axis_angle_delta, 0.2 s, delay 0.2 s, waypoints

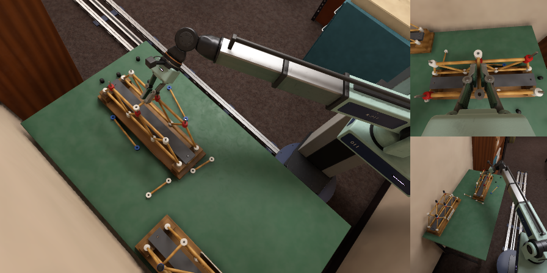R 635 -714 233, 78 0 -63, -2 -100 -2, 7. Base. Camera 899 -334 1012, -35 -17 -92, -68 72 12

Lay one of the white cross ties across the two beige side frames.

position: -0.1 0.0 -0.7; rotation: 0.47 0.51 0.72 0.1; gripper: 0.0
base: 0.0 -0.1 0.0
